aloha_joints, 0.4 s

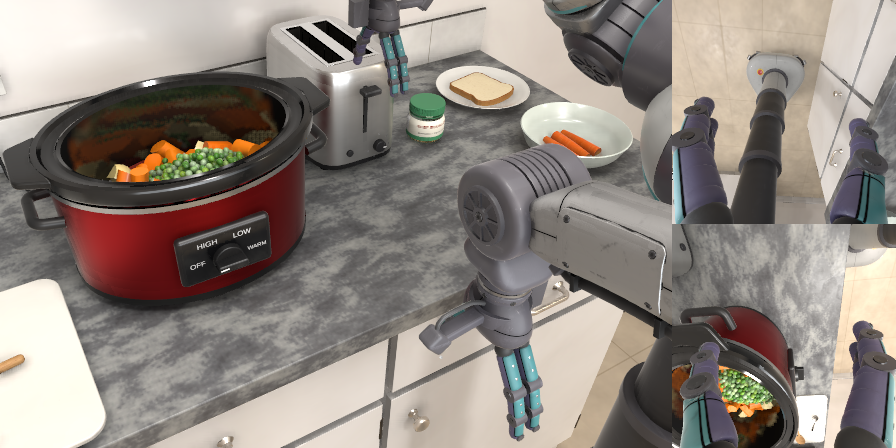R joints 136 17 -80 117 -125 53 -28, 110 -452 295, 0 0 -100, 0 100 0, 83, tips 0 -50 96, 8 49 97, -8 49 97. L joints 104 4 74 99 101 73 2, 274 -40 250, 0 0 -100, 0 -100 0, 83, tips 0 50 96, 8 -49 97, -8 -49 97. Torso joints 564. Camera 530 175 658, -39 -67 -63, -87 49 1
[1.807, 0.062, 1.291, 1.733, 1.770, 1.278, 0.038, 1.00, 0.000, 0.050, 0.096, 0.008, -0.049, 0.097, -0.008, -0.049, 0.097, 2.372, 0.293, -1.400, 2.050, -2.186, 0.922, -0.490, 1.00, 0.000, -0.050, 0.096, 0.008, 0.049, 0.097, -0.008, 0.049, 0.097, 0.564]

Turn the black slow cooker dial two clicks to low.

[1.808, 0.061, 1.291, 1.732, 1.770, 1.278, 0.038, 1.00, 0.000, 0.050, 0.096, 0.008, -0.049, 0.097, -0.008, -0.049, 0.097, 2.408, 0.355, -1.274, 2.174, -2.136, 0.601, -0.654, 0.83, 0.000, -0.039, 0.096, 0.008, 0.038, 0.097, -0.008, 0.038, 0.097, 0.564]
